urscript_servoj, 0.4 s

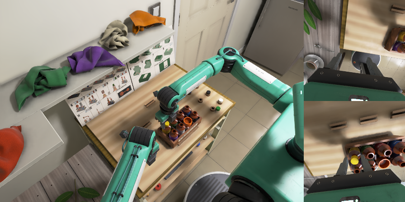R joints 93 8 -90 96 -88 90 -92, 504 86 123, 0 -1 -100, 1 -100 1, 40. L joints 133 68 -124 133 106 -85 60, 407 306 183, 0 0 -100, 1 -100 0, 80. Torso joints 554. Base. Camera 163 466 953, 47 -40 -79, -68 -74 -3
servoj([1.6197, 0.1361, -1.5758, 1.6769, -1.5289, 1.5705, -1.6063]) # right
rq_move(161) # right
servoj([2.3211, 1.1794, -2.1585, 2.3171, 1.8466, -1.4800, 1.0503]) # left
rq_move(69) # left
set_torso([0.554])
set_base([0.000, 0.000, 0.0000])

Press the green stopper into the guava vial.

servoj([1.6547, 0.1594, -1.5436, 1.6999, -1.4893, 1.6043, -1.6088]) # right
servoj([2.3211, 1.1789, -2.1583, 2.3176, 1.8466, -1.4798, 1.0513]) # left
set_base([0.000, 0.000, -0.0002])
